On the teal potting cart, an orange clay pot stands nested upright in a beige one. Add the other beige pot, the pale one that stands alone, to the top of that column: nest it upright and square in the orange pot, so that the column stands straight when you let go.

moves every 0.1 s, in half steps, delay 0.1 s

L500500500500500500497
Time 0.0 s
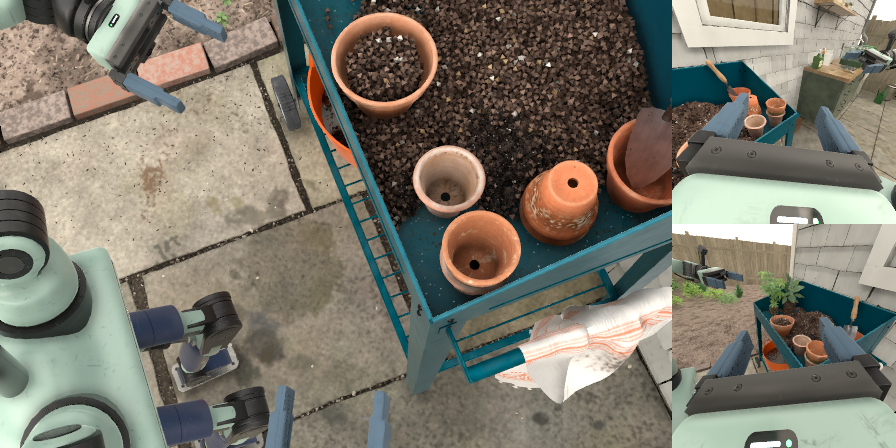C571 R489712278510507599597476492094e411691231 L448714374588507453453511412094e337694358

L515506502499496502500
L541518507499488504494
L574534510498478509500
L602546515498470513494
L621556517496464516500
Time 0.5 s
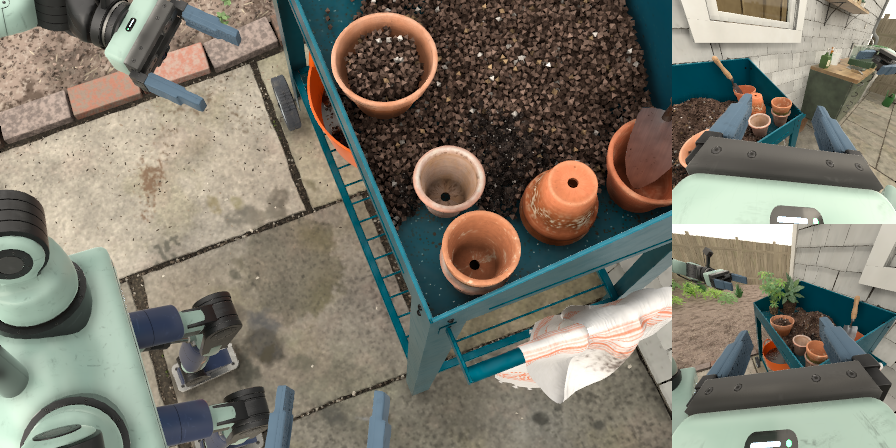C571 R489712278510507599597476492094e411691231 L457718376592510462461508408079e342693360

L630560519495462518494
L630566519495462520500
L628572518494462523494
L623580515495464524500
L620586511493466527494
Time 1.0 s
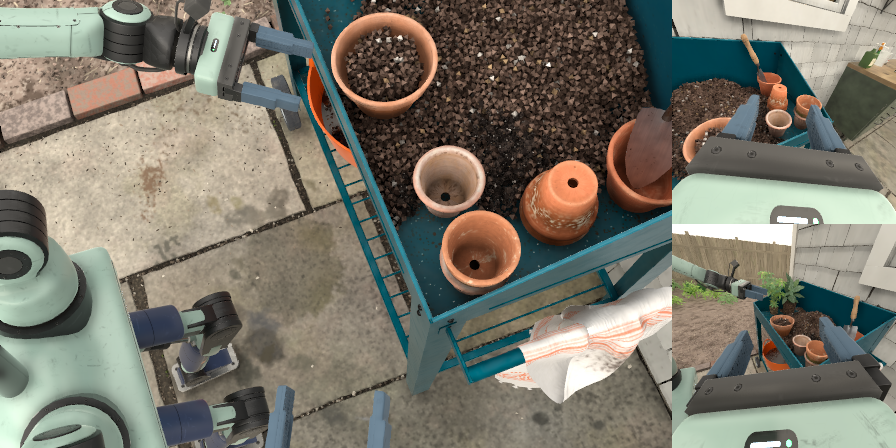C571 R489712278510507599597476492094e411691231 L485733380596524487487500401060e360691367

L614594505492470531500
L609602502490474536494
L591596499490480536500
L572584496490484532500
L557568496493488525500e574526518
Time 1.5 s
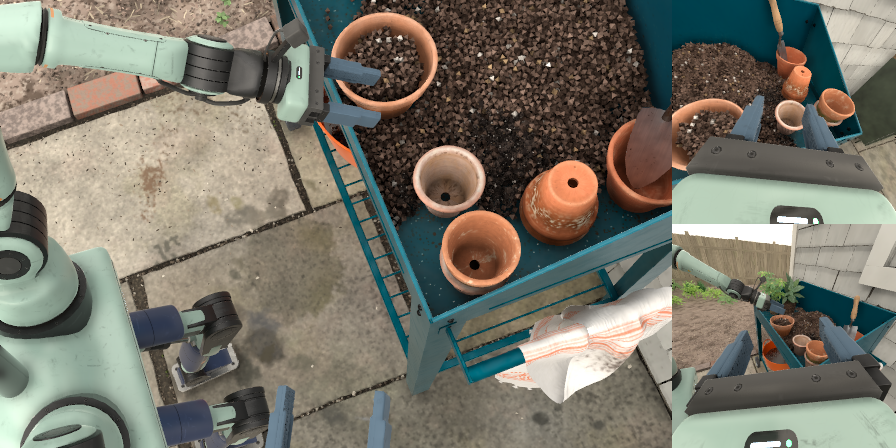C571 R489712278510507599597476492094e411691231 L503750381590543499502493400055e382694372

L549560496494490523500e562530528
L552566500493490525494
L564582498488488532500
L569592495487486535497
L564590492487488535500
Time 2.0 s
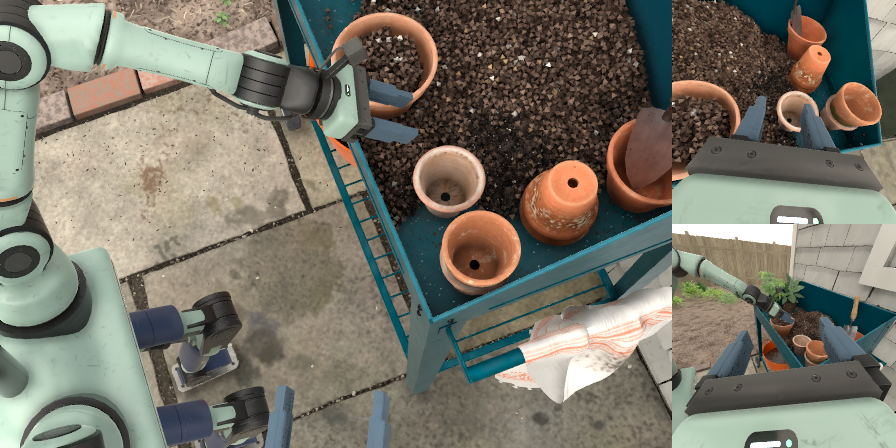C571 R489712278510507599597476492094e411691231 L515765380580560503512489401046e398703380

L547568491491492526500
L527540494
L512518497498498507500
hold
hold
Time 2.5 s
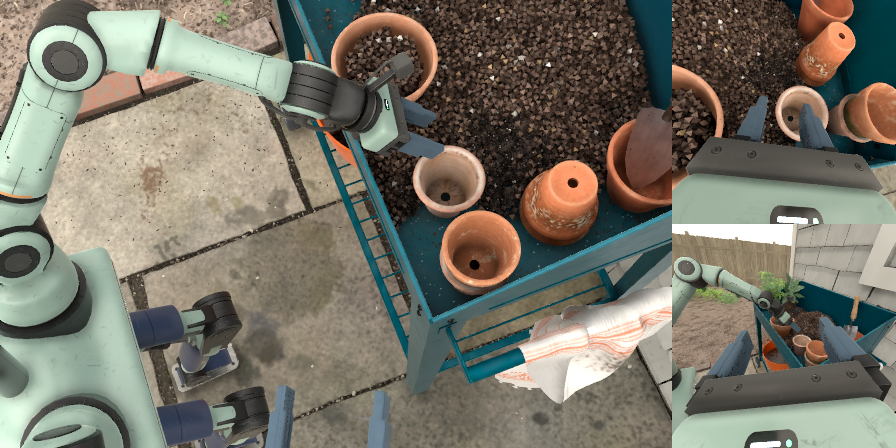C571 R489712278510507599597476492094e411691231 L521774379572569503517486402046e408711382

hold
L508514500
L518528499
L528548496
L534558496
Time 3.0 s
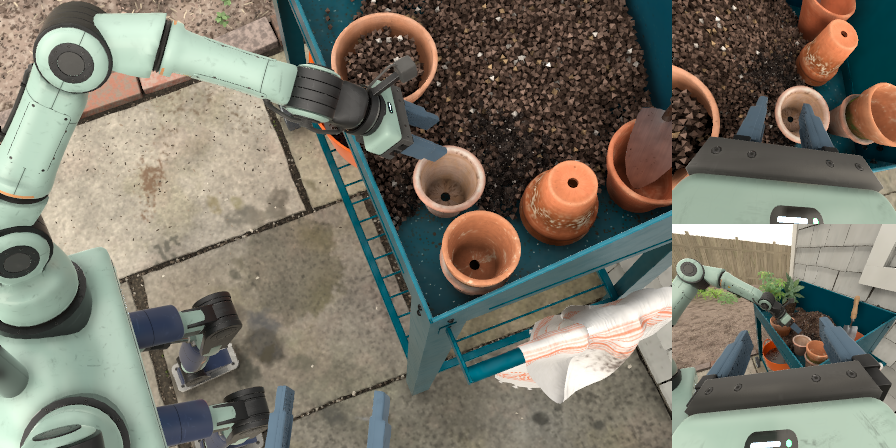C571 R489712278510507599597476492094e411691231 L524778379572569503517486403046e410713382

L532558495
L527552499
L520540498
L513532501
L509518502
